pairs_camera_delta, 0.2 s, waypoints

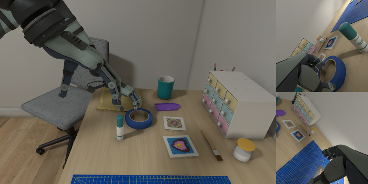R -92 3 347, -5 88 48, 100 3 5, 81, tips 13 -10 103, 18 89 104, 3 90 105, -11 90 102. L -37 65 736, 20 89 40, -93 4 36, 49, tips 12 -8 105, 18 -70 106, 4 -69 106, -10 -70 102. Camera 1208, 5 -88 -48

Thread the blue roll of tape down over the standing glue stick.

R: position x=+0 y=+0 z=+0 rotation rx=+0.1 ry=+0.0 rz=+0.0 | L: position x=-1 y=+12 z=+6 grip=-8 thumb thumb_x=+0 thumb_y=-5 thumb_z=+0 index index_x=+0 index_y=+3 index_z=+0 middle middle_x=+0 middle_y=+4 middle_z=+0 ring ring_x=+0 ring_y=+4 ring_z=+0
